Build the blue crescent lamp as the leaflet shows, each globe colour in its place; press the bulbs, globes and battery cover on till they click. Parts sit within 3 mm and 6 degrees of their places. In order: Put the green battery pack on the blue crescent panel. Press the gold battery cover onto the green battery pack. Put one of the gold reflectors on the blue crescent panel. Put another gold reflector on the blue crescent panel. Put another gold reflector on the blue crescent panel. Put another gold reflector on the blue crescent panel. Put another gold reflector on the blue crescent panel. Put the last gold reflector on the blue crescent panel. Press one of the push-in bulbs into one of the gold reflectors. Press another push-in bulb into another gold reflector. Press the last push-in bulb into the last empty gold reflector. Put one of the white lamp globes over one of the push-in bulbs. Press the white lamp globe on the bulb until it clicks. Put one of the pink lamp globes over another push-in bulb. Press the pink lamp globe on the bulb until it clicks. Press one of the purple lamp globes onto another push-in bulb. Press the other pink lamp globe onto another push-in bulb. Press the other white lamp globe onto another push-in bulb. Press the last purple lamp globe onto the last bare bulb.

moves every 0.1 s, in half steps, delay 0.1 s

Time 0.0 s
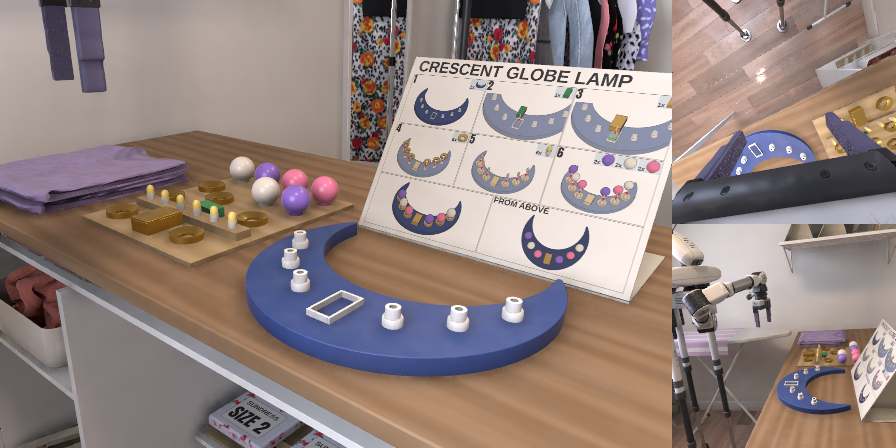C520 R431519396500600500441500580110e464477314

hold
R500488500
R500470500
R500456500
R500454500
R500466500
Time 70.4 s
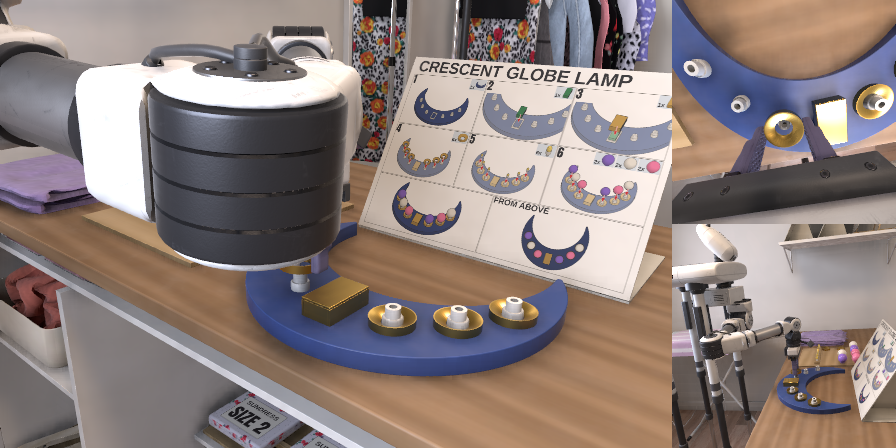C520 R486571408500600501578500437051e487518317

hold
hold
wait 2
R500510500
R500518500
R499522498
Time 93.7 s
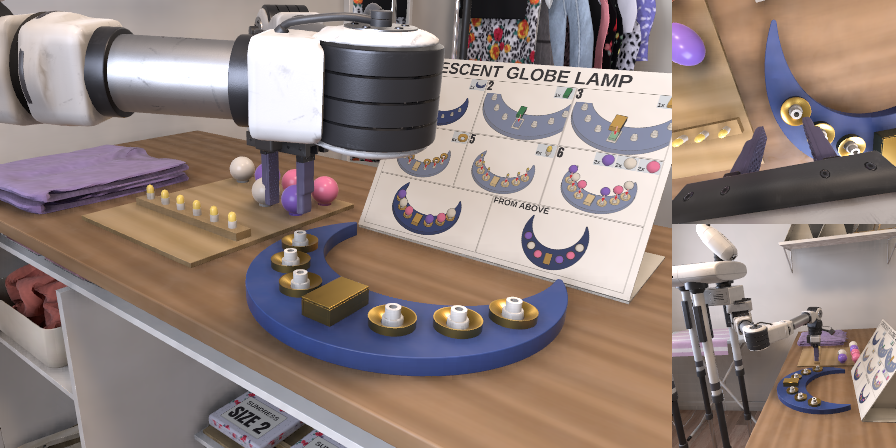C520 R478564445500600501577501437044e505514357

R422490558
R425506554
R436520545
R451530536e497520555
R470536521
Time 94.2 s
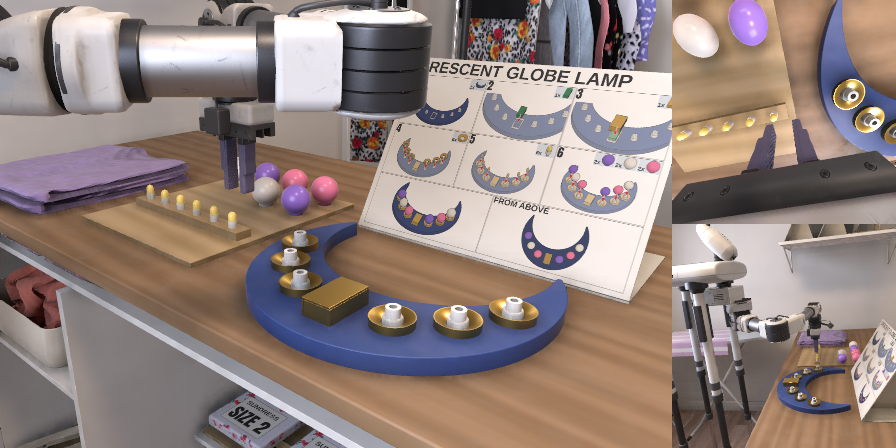C520 R459564458500600500578500437024e506511379

R487536509
R498526501
R500516500
R500508500
hold
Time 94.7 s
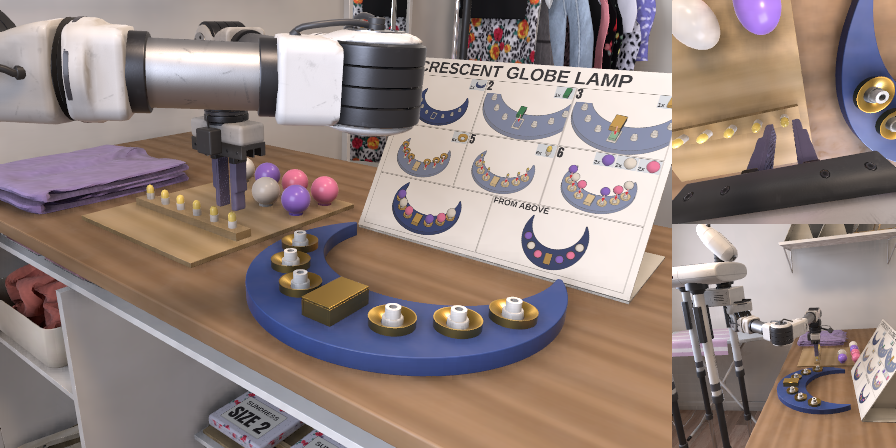C520 R456571460499600500578501437024e505516384

hold
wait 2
R501518498
R501536498
R501536498
R500526500
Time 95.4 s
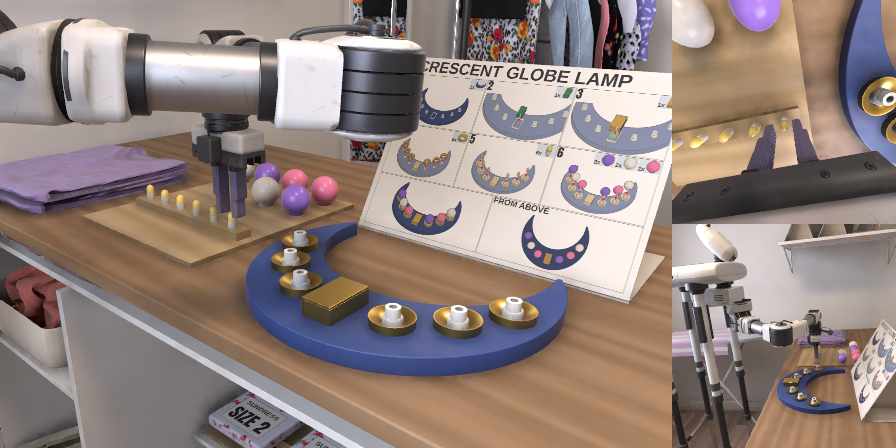C520 R456575460499600500578501437024e505518384

R500516500
R500508500
hold
hold
R500500500500500500476
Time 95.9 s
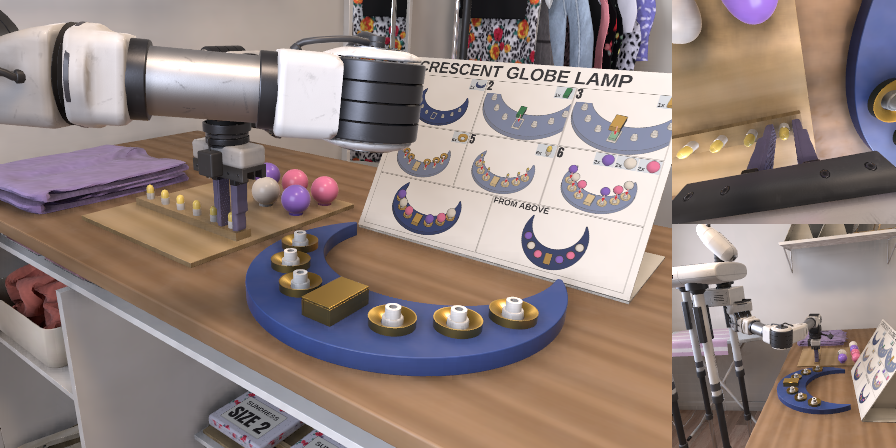C520 R456579460499600501577501437024e505520383

hold
hold
hold
hold
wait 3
R500476500
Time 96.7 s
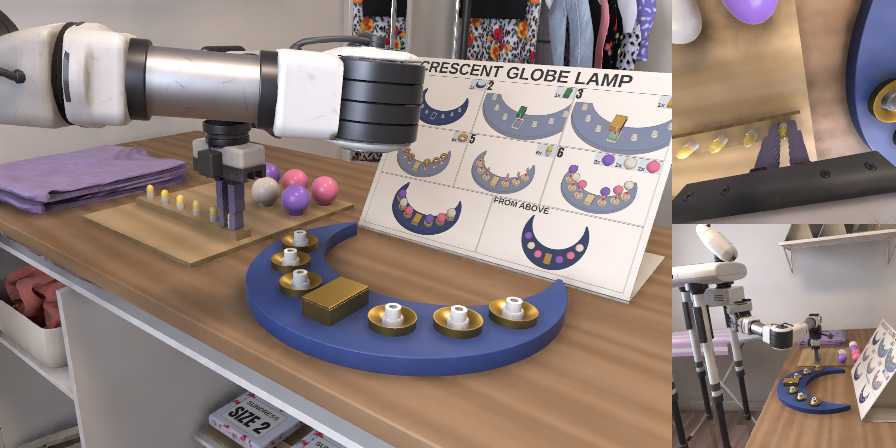C520 R456579460499600501577501437012e505520383

R502448499
R512422493
R526412482
R547424463
R569448446e502486418
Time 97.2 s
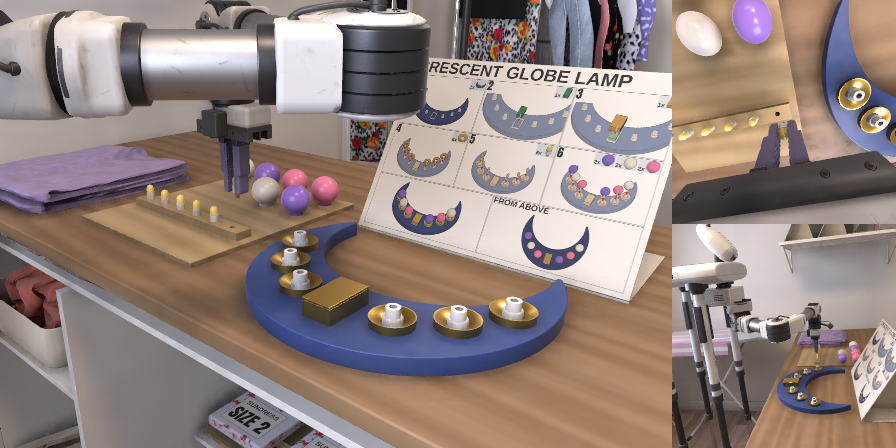C520 R460562457499600501578501437012e506512380

R582474435e498506400
R587490432
R587496432
R585500432
R587500432
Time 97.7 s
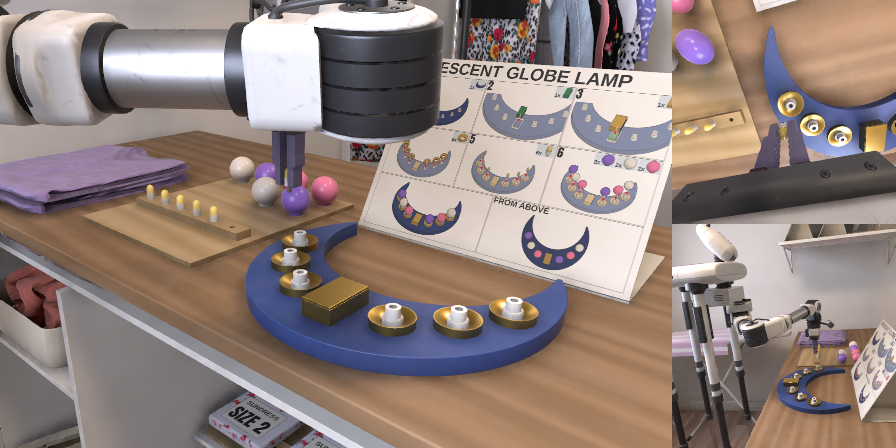C520 R482556440499600501578501437012e504511355

R587500430e473488416
R587500430e470474419
R587500432e471480432
R587500432e473496445
R587500432
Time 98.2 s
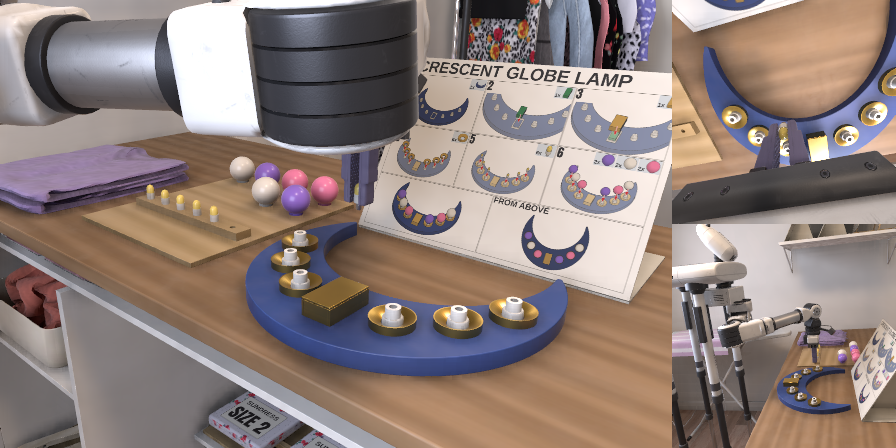C520 R506557422499600501578501437012e497508334

R587500432
R585502432
R585502432
R585502432
R582508433
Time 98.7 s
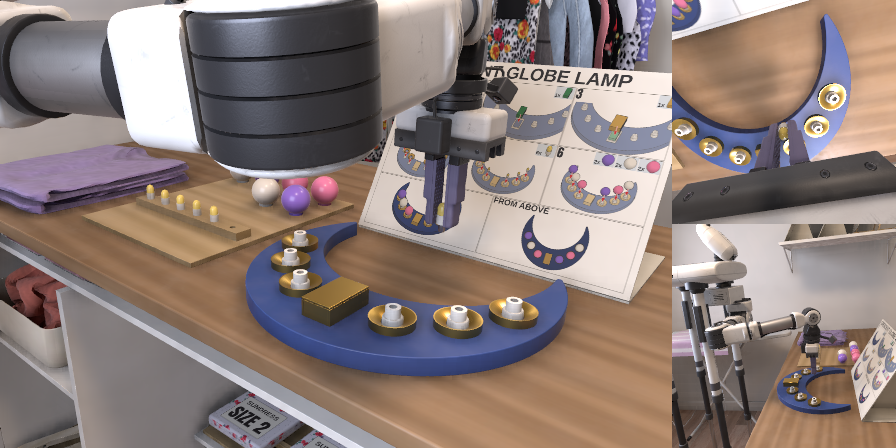C520 R529557404499600501578501437012e491509323

R576516440501500498500e494516490
R560530454
R540542467
R521544483
R505540495
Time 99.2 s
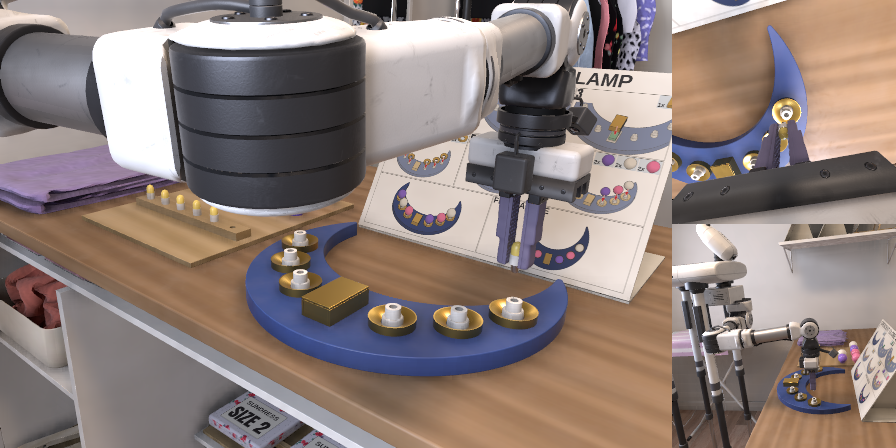C520 R545564392500600501578501437012e489513320

R499528502
R499518502
R500508500
hold
hold
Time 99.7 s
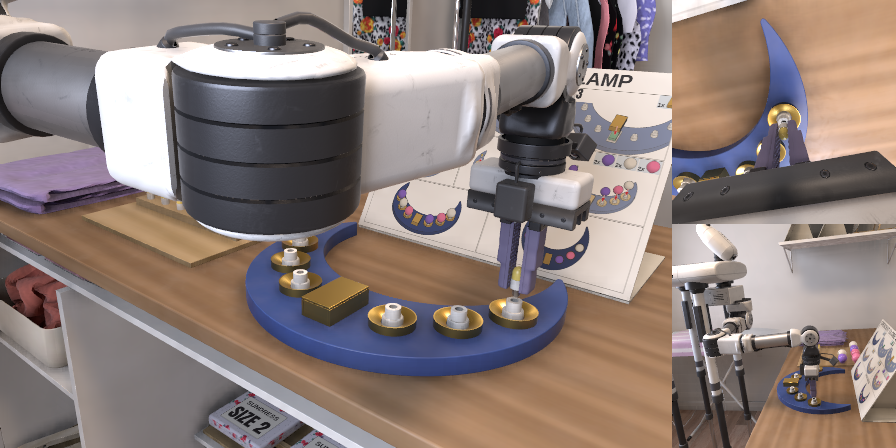C520 R545570391500600501578501437012e489516320

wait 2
R498502499
R498506499
R500510500
R500514500
R500518500
R500520500
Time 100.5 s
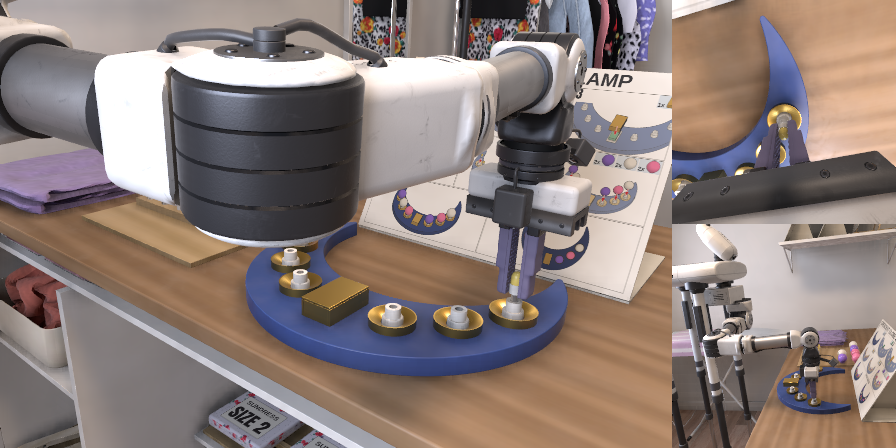C520 R545571391500600501578501437012e489517320

R500518500
R500520500
hold
hold
R500510500
R500502500
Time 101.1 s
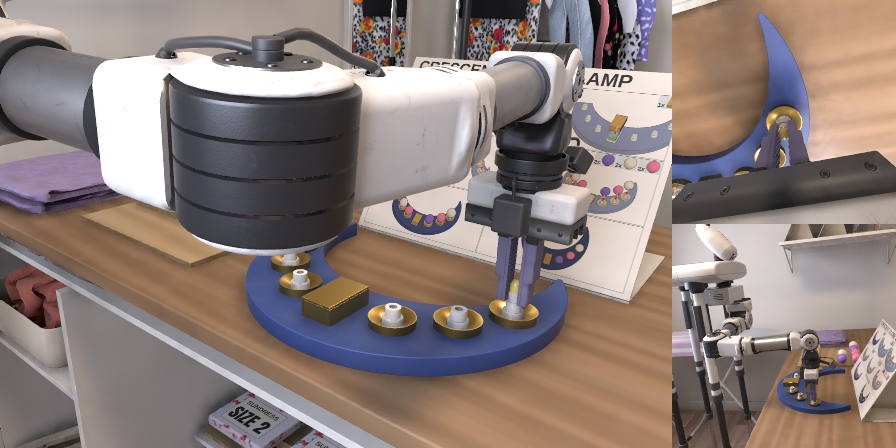C520 R545573391501600502577501437012e489518320

hold
hold
R500500500500500500512
hold
hold
hold
